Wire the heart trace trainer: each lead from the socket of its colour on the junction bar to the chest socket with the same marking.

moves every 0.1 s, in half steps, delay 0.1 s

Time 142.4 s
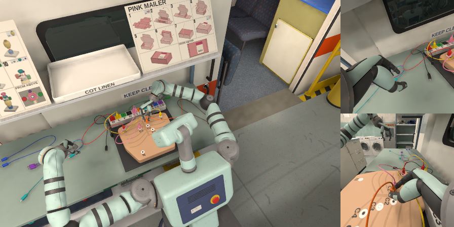C550 R468751446509572431401502489002t515528604i513548605m505538553e556732459 L389732387534590526561500420016t513481604i513441605m505463562e409725293

hold
hold
R501498498
hold
hold
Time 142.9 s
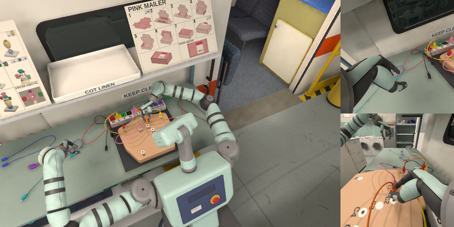C550 R468752446509572431401502489002t515528604i513548605m505538553e556733459 L389731387534590526561500420016t513481604i513441605m505463562e409725293

hold
hold
R506496499
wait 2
Rt500512496
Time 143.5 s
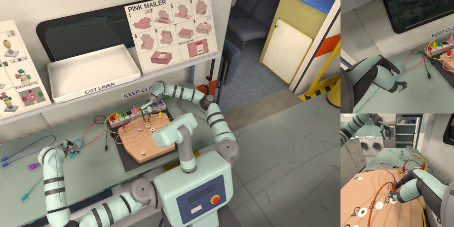C550 R468752446509572432401502489002t515528604i513548605m505538553e556733459 L389731387534590526561500420016t513481604i513441605m505463562e409725293

hold
hold
R506506499499500509500
R507512500499500516500
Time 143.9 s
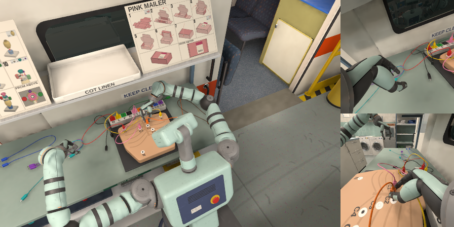C550 R468753446508572431401501489002t514528604i513548605m505538553e556733459 L389731387534590526561500420016t513481604i513441605m505463562e409725293

R507510500499500512500
R503508499499500504500
R501506498
R502506497
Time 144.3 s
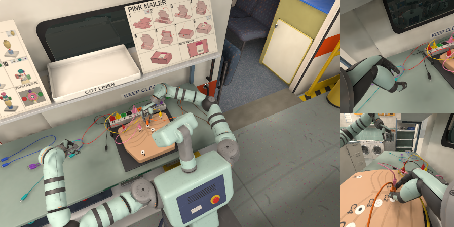C550 R468756446503572431401494489002t514528604i513548605m505538553e559737460 L389731387534590526561500420016t513481604i513441605m505463562e409725293

R504506498
R503506499
R503504499
Rt500515495i503484494
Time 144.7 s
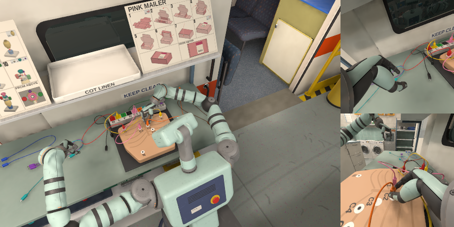C550 R468757446503572431401494489002t514528604i513548605m505538553e559738460 L389731387534590526561500420016t513481604i513441605m505463562e409725293

Rt500517493i503482492
Rt501520492i504479491
Rt501523490i503477488
Rt502528486i502471483
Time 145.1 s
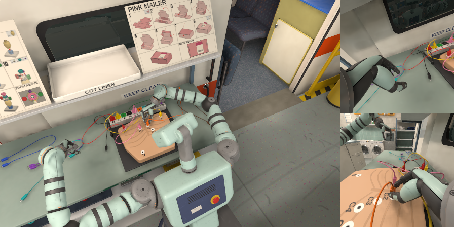C550 R468757446503572431401494489002t514529604i516548606m505538553e559738460 L389732387534590526561500420016t513481604i513441605m505463562e409725293

Rt505536478i507464474
R501500498
Rt506536478i509463474
hold
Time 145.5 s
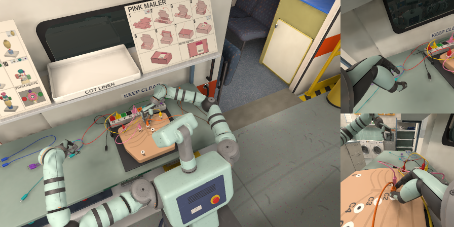C550 R468757446503572431401494489001t513530603i514548605m505538553e559738460 L389731387534590526561500420016t513481604i513441605m505463562e409725293

R503504499
R503506499
R503508499
R506510499
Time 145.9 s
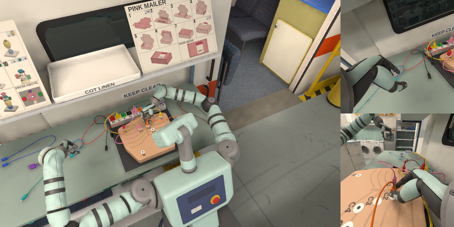C550 R468758446503572431401494489000t514530603i513548605m505538553e559739460 L389731387534590526561500420016t513481604i513441605m505463562e409725293

R506512499
R504510501
hold
hold
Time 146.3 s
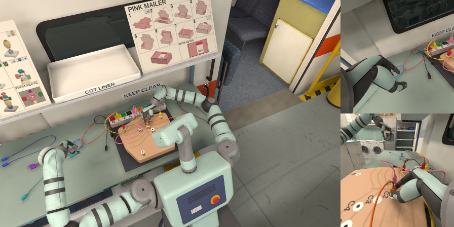C550 R468759446503572431401494489000t515530603i513548605m505538553e559739460 L389731387534590526561500420016t513481604i513441605m505463562e409725293

hold
R503502499t502525488i506473485
R504498498t500506498i501493498
R506496499t500499500i500501500
R503494502t500499500i500501500
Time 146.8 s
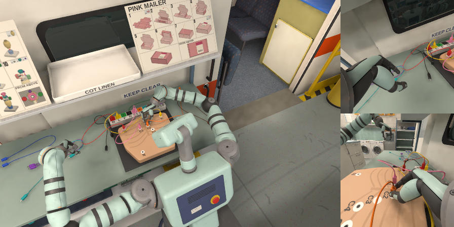C550 R468759446503572431401494489002t514529604i513550606m505538553e560739460 L389732387534590526561500420016t513481604i513441605m505463562e409725293

R503480514t500498500i500501500
R503460528t500498500i500501500
R501430549503500502500t500494500i500506499m500500502
R504410563506500506500t499492500i499508499m500497504
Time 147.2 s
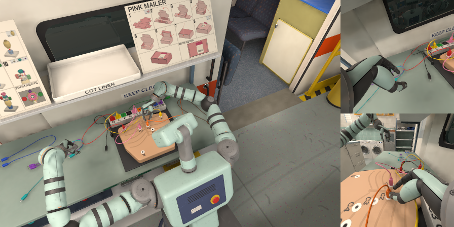C550 R468753451503572431401494489005t514527604i513552606m505538553e558737460 L389731387534590526561500420016t513481604i513441605m505463562e409725293

R511422558518500517500t499493501m500500504
R523446552533498530500i500504500m500498504
R537470549541498535500m500500505
R551488549543500536500
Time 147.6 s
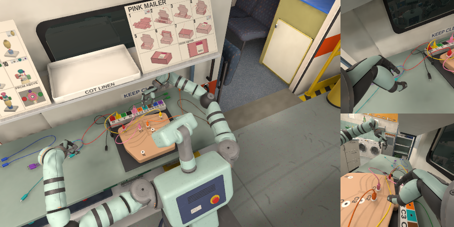C550 R470739465491583445403481486016t513519604i513559605m505536557e556728458 L389731387534590526561500420016t513481604i513441605m505463562e409725293

R565494561544500535500m500501504
R576494573546500531500
R585496581544502527500
R589498586540502522500
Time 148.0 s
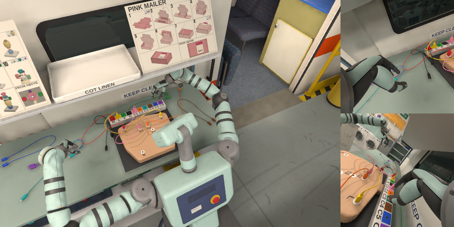C550 R484738480469592475410463477016t513519605i513559605m506536562e573729460 L389731387534590526561500420016t513481604i513441605m505463562e409725293

R589498589540502515500
R588498591541504511500
R587502590542508506500
R584508586545510501500
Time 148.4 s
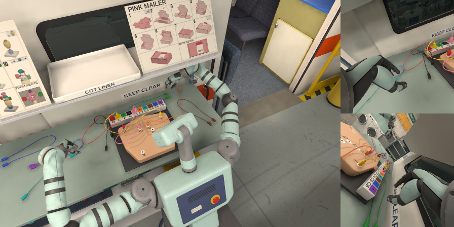C550 R505739504458590509413463467016t513519605i513559605m505537562e588731459 L389731387534590526561500420016t513481604i513441605m505463562e409725293

R577516579551512496500
R568528567553514490500
R551548549552516487500
R533566534550516483500
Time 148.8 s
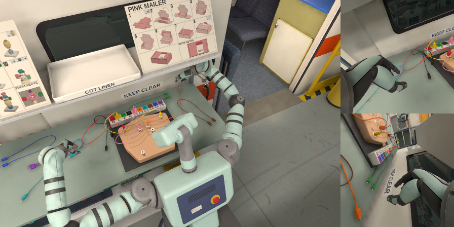C550 R519744520464583542409479464016t513519605i513559605m506537562e596732457 L389731387534590526561500420016t513481604i513441605m505463562e409725293

R518578524542512485500
R506580516531508487500
R502558508518506491500
R499532504509502497500
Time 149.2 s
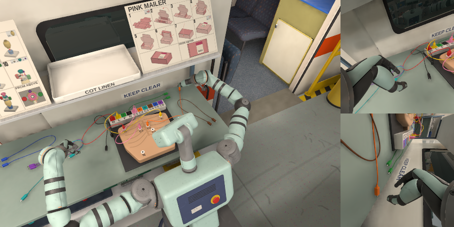C550 R522761526477571566405498468016t513519605i513559605m505537562e604737454 L389731387534590526561500420016t513481604i513441605m505463562e409725293

R500512500
R501502498500500500500
hold
hold
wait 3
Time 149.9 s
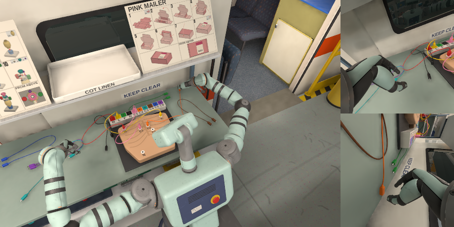C550 R522763526477569568405500469016t513519605i513559605m506537562e605739454 L389731387534590526561500420016t513481604i513441605m505463562e409725293

R499496497
hold
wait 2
R496510502500514500500
R488524507501528498500
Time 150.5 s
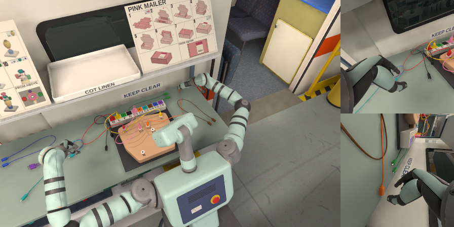C550 R522763526477570568405500469016t513519605i513559605m505537562e605739454 L389731387534590526561500420016t513481604i513441605m505463562e409725293

R483532510501534498500
R483536510500534500500
R487530508499526502500
R494520506502514501500
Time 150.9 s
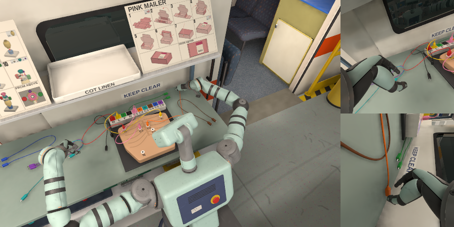C550 R519770529494570572400501491016t513519605i513559605m506537562e602739456 L389731387534590526561500420016t513481604i513441605m505463562e409725293

R499510502502506501500
hold
hold
hold
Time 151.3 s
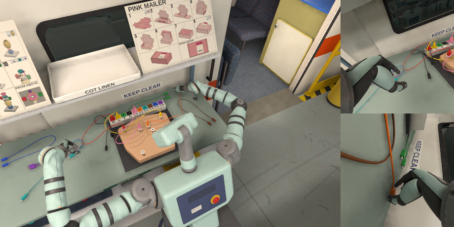C550 R518774530499569572400500498016t513519605i513559605m506537562e601740456 L389731387534590526561500420016t513481604i513441605m505463562e409725293

Rt500506500i500495500
hold
hold
Rt500505500i500495500
Rt500505500i500495500
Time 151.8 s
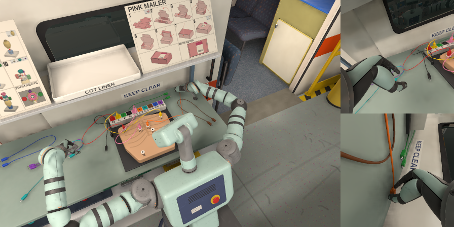C550 R518774530499569572400500498009t513524605i513555605m506537562e601740456 L389731387534590526561500420016t513481604i513441605m505463562e409725293

Rt500505500i500495500
Rt500505500i500495500
Rt500501500i500498500
Rt501509497i502491497m500500499
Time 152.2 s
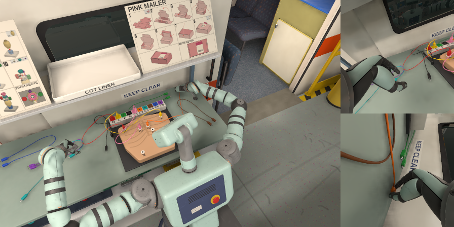C550 R518774530499569572400500498003t512528605i513551606m506537562e601740456 L389731387534590526561500420016t513481604i513441605m505463562e409725293

Rt502518493i503483493m500500497
Rt503523489i504478489
Rt503522490i504479490m500500497
Rt502523490i504478489m500500497
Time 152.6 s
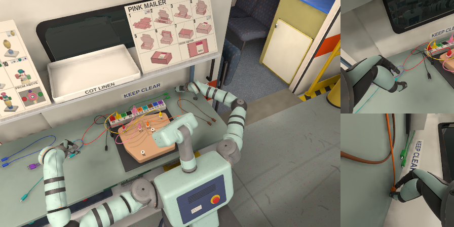C550 R518774530499569572400500498001t513530604i514549605m506537560e601740456 L389731387534590526561500420016t513481604i513441605m505463562e409725293

Ri504478490
Rm500500497
hold
hold
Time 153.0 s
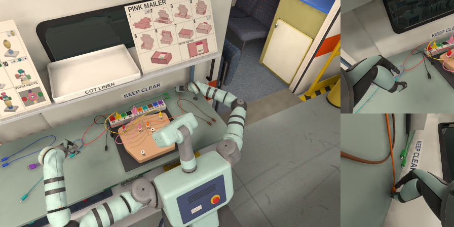C550 R518774530499569572400500498001t512530604i513549605m506537556e601740456 L389731387534590526561500420016t513481604i513441605m505463562e409725293

R505472489t504523491m500500498
R510444478
R515414464499496504500e521462487
R510394456497492512500m500501498e527460482
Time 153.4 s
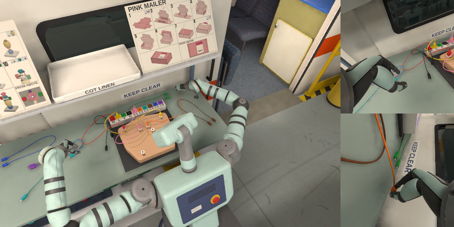C550 R520766527498569572400499498001t512530604i513549605m506537554e603737455 L389731387534590526561500420016t513481604i513441605m505463562e409725293

R498398460495486528500
R485412468494480544500
R478424478494478552500
R478428485496482555500
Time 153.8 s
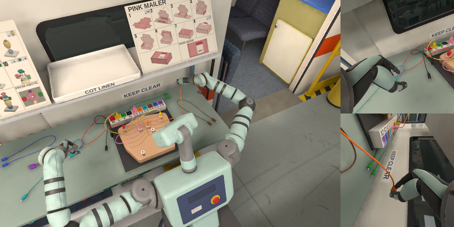C550 R517745519473568568404475487001t512530604i513549605m506538553e609732452 L389731387534590526561500420016t513481604i513441605m505463562e409724293

R483428489497488558500
R488426489497492558500
R494426491497498558500
R499426494494504559500
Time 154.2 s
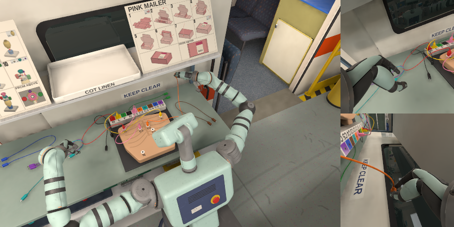C550 R513729516442552563424438481001t512530604i513549605m506538553e611740451 L389731387534590526561500420016t513481604i513441605m505463562e409724293

R501430498492508558500
R504434501488512557500
R504440501481516553500
R503446499476516549500
